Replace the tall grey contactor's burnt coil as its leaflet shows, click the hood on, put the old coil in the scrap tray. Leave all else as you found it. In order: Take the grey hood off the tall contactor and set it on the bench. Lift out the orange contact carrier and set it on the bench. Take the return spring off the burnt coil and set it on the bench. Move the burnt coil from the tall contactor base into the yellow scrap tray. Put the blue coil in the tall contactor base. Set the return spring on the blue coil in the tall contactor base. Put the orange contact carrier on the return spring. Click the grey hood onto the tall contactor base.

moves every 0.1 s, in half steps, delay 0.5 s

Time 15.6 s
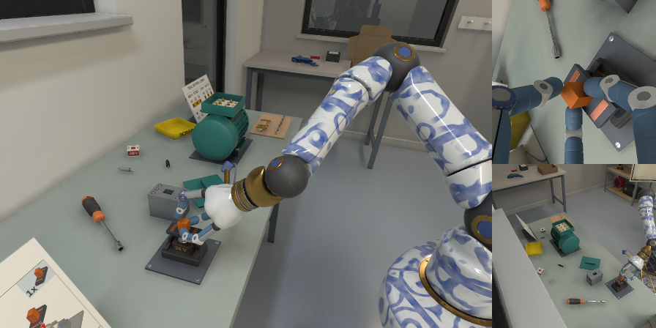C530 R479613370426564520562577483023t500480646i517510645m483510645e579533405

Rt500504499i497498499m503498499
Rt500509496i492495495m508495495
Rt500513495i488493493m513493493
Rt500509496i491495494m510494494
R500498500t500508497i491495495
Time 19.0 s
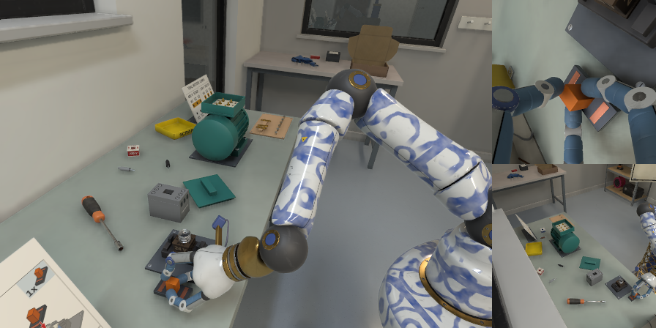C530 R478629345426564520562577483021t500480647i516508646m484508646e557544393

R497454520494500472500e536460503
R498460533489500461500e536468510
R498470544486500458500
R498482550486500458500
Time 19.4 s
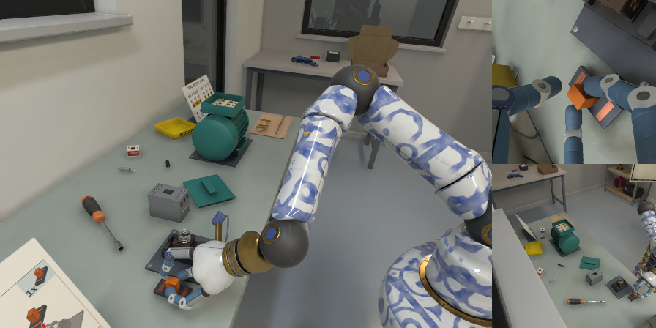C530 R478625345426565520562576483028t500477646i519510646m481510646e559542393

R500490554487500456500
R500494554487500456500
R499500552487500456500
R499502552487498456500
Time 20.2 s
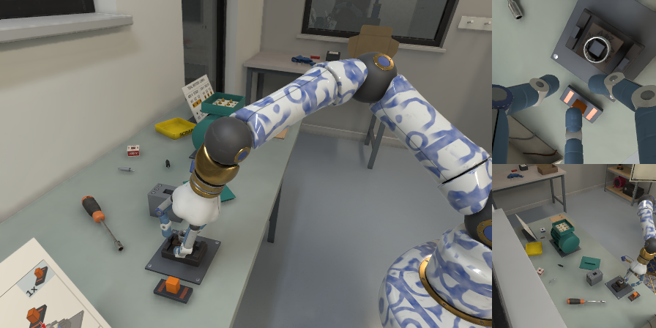C530 R478613360468594508591533474034t500475647i522512647m478512647e566538398

hold
hold
R499512496
R498522494503500501500
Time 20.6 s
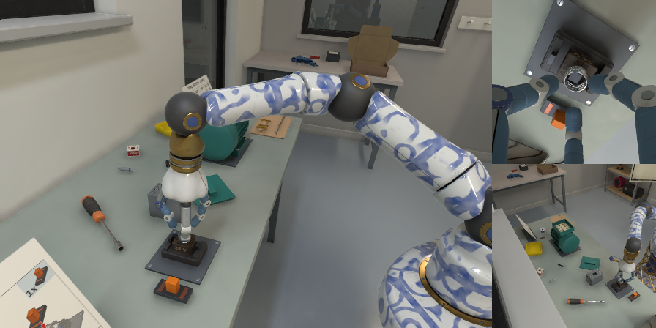C530 R478614370497600499596502473034t500475647i522512647m478512647e557548396

R499524496
R500522500t500503500i497499500m503499500
R500514500t500506500i495498500m505497500
R500506500
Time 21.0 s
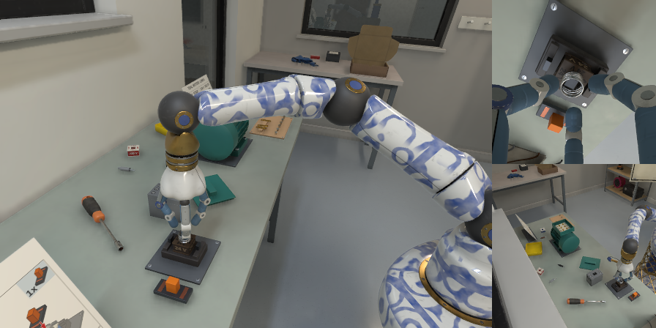C530 R478615371501600499596499474034t500475647i522512647m478512647e556549395

Rt500506500i495497500m505497500
Rt500501500i499499500m505497500
Rt500503498i496498498m504498498
Rt500507497i492495496m508496496
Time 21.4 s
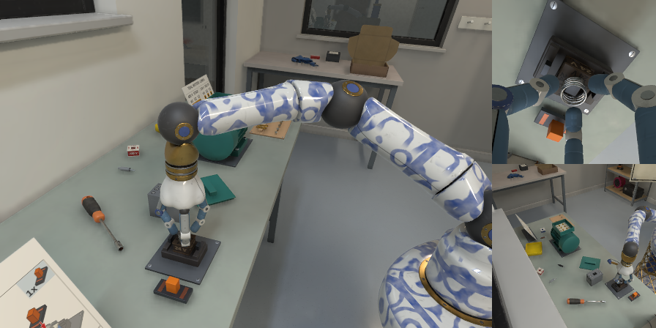C530 R478620370500600500596500474033t500475647i521512647m479512647e555551395

Rt500509496i490494495m509495494
Rt500507497i492496496m507496496
hold
hold
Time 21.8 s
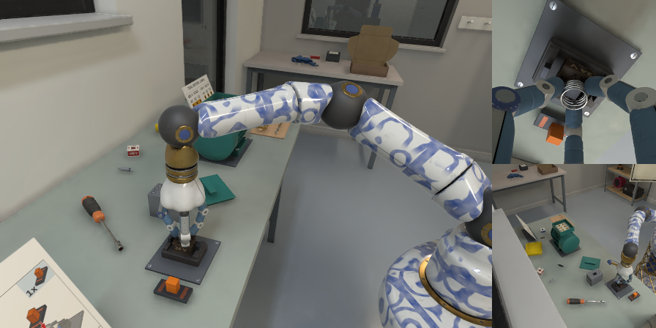C530 R478620370500600500596500474024t500480648i518510647m483510648e555551395

R503482503i492495496m508495496
R512468508
R539472530t500507497
R565488550
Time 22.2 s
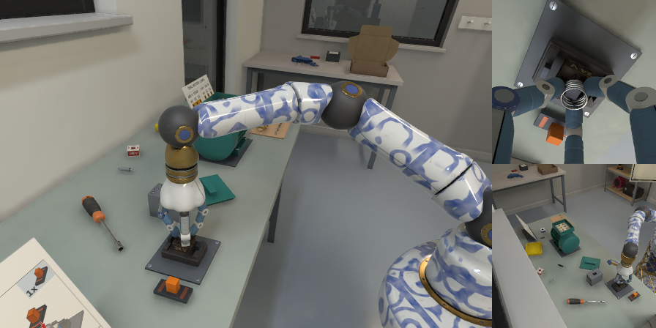C530 R478621370500600500596500474022t500481647i517510646m484509646e555551395

R577504560t500508497i491495496m509495496
R579518559500500500500t500509496i490494495m510494495
R570540554
R558556544m510493495
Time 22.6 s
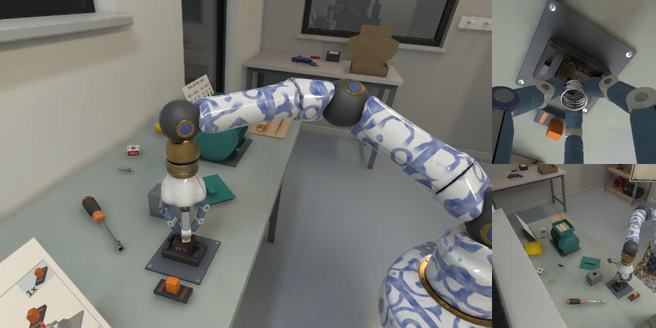C530 R479617371500600501596500474022t500481647i517510646m484509646e557549396

R534562527
R515556511
R506542504
R503522501
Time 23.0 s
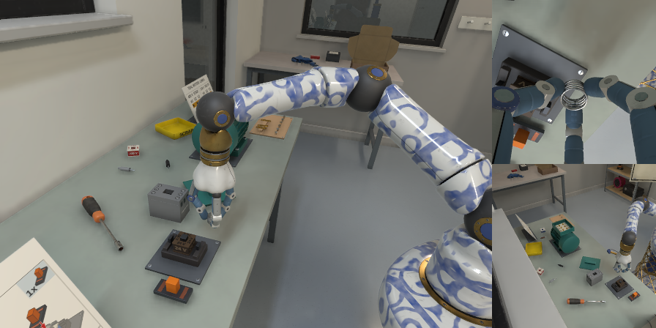C530 R494618383499600501596501474022t500481646i517510646m484509646e572544408

R500508500
hold
hold
hold
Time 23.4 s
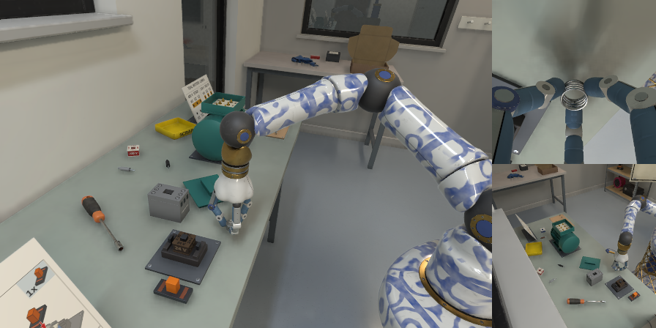C530 R503630389500600500596500474022t500481646i517510646m484509646e579548414

Rt500504499i495497498m505497498
Rt500499500i499500500m501500500
Ri501500500m499500500
Rt500499500i501501500m499501500
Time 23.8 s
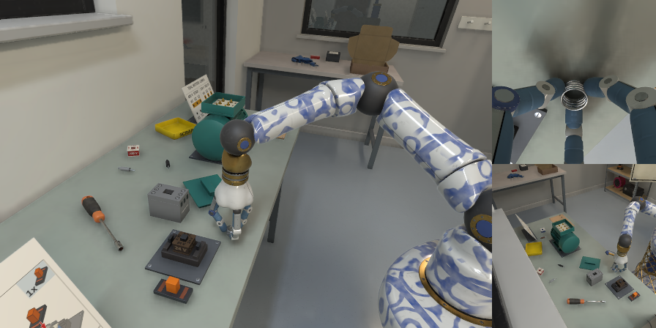C530 R503633389500600500596500474022t500481646i517510646m484509646e578550414

Rt500498500i502501500m498501500
Rt500497500i502501500m498501500
Rm498501500
Ri502501500m498501500
Rm498501500
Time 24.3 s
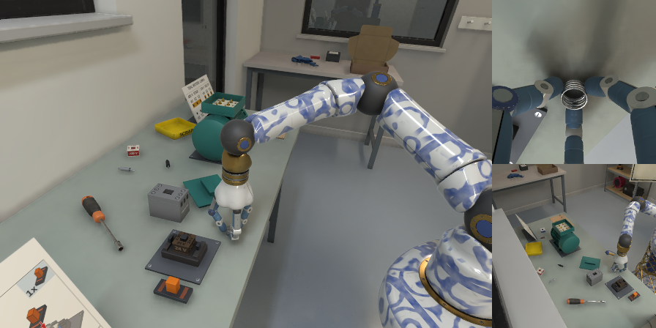C530 R503633389500600500596500474025t500479647i518510647m483510647e578549414

hold
R500492500t500495500i504502500m495503500
R500478500t500490500i509505500m491505500
R500464500501500504500t500489500i509505500m491505500
R499456498504500511500i507504500m493504500
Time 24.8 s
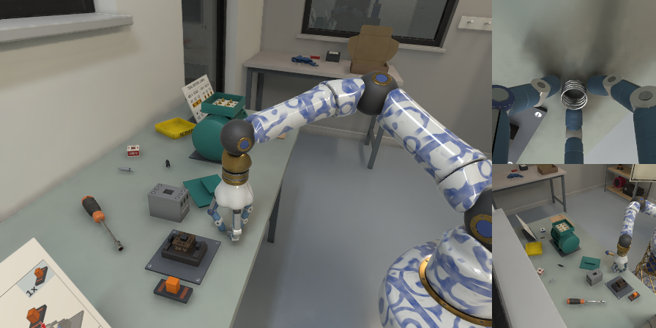C530 R503633389500600500596500474031t500476647i520512647m480511647e578549414

R495450491506500521500
R484448481508500531500
R474454472510500537500
R467466464511500539500
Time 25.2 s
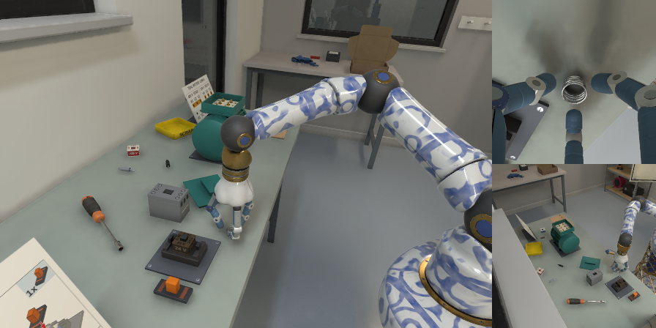C530 R503630389499600500596501474044t500470647i526515647m474515647e579548414

R462478457511500539500
R458486454512498541500
R457492455510498541500e487486484
R457496455509500539500e477496485
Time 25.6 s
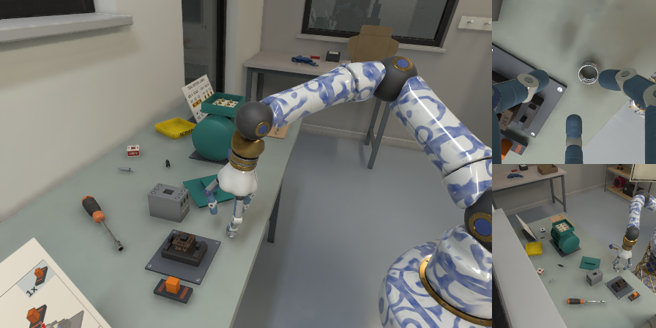C530 R500620387481598506594520474055t500464647i531518647m469518647e585541413

R461502460510500537500e470506488
R470508467508500531500
R481508479504500522500
R492504490
